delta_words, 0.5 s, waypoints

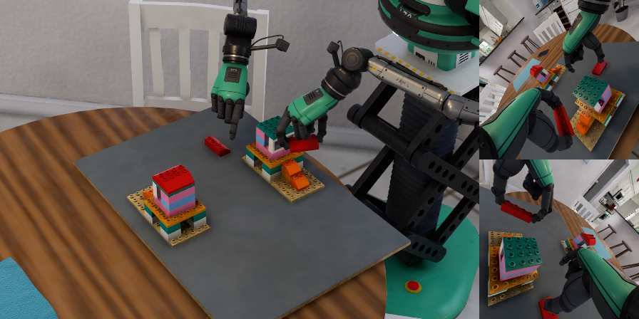R 1 1043 1459, -2 100 -6, -18 -6 -98, 51, tips 16 1 125, 15 92 125, 6 44 74, -10 40 66, -21 39 59. L 145 1012 1358, 1 100 0, 98 -1 22, 59, tips 15 -9 124, 23 -83 125, 7 -84 125, -11 -43 57, -22 -42 52. Base. Camera 1162, 1 62 79, 100 -1 0

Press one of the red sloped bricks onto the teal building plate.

R left 36 down 47 away 32 tipaway 2 ccw 36 tipleft 1 open 1t500500500i500500500m500500500r500500500l500499499 L left 44 up 11 away 65 ccw 21 close 15t501486499i500509500m500505499r500500500l500500499 B500500500
